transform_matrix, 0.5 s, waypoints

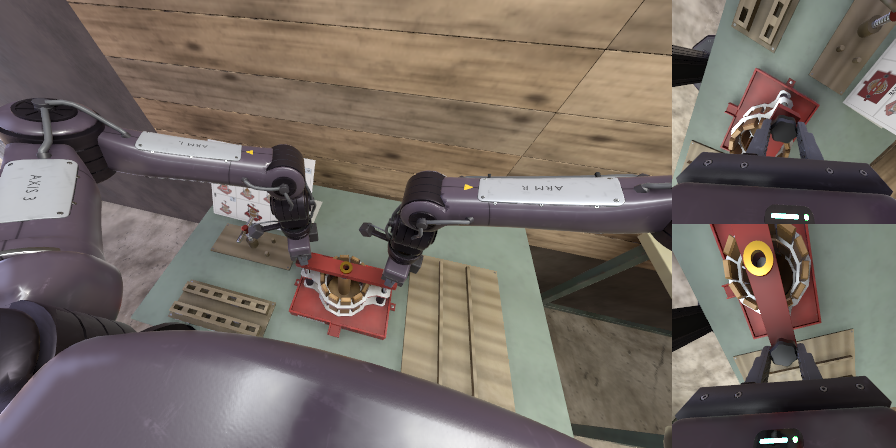R 400 -53 228, 0 0 -100, 99 -16 0, 36. L 399 184 229, 0 0 -100, 91 42 0, 36. Base. Camera 126 20 798, 56 15 -82, 26 -97 0
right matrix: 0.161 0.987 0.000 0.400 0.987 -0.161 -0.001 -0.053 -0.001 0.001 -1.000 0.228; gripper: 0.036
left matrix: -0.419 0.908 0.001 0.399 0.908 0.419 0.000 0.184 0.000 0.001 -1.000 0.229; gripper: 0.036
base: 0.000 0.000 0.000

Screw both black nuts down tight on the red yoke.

right matrix: 0.927 0.376 -0.001 0.400 0.376 -0.927 0.007 -0.052 0.001 -0.007 -1.000 0.228; gripper: 0.026
left matrix: 0.586 0.810 0.000 0.398 0.810 -0.586 -0.001 0.182 -0.001 0.000 -1.000 0.228; gripper: 0.000
